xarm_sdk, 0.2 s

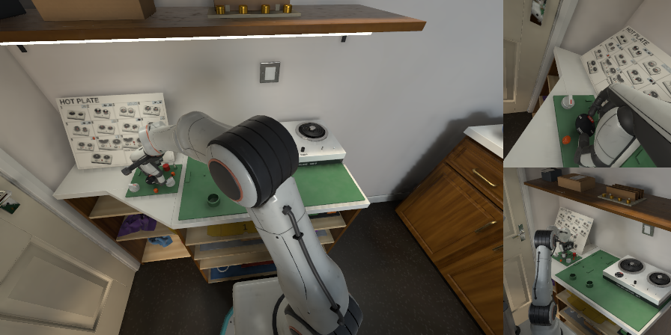R 581 481 32, 1 1 -100, 68 74 1, 28, tips 23 34 155, 24 101 157, 9 64 90, -15 61 80, -32 60 72. Base. Head -7 46. Camera 22 149 631, 69 -8 -72, -12 -99 0
arm.set_servo_cartesian([580.5, 481.4, 31.6, 179.2, 0.2, 137.5])
arm.set_gripper_position(172)
arm.move_thumb(23.4, 33.7, 155.2)
arm.move_index(23.5, 101.2, 156.5)
arm.move_middle(9.0, 64.1, 89.6)
arm.move_ring(-14.7, 60.9, 79.8)
arm.move_little(-31.7, 59.7, 72.3)
base.move(0.0, 0.0, 0.0)
head.move(-6.9, 45.8)

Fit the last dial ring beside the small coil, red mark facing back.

arm.set_servo_cartesian([582.5, 446.9, 49.7, 179.1, 0.4, 136.1])
arm.set_gripper_position(79)
arm.move_thumb(24.3, 43.8, 152.2)
arm.move_index(25.3, 91.3, 153.4)
arm.move_middle(9.0, 64.1, 89.5)
arm.move_ring(-15.0, 61.2, 79.6)
arm.move_little(-30.9, 59.4, 72.7)
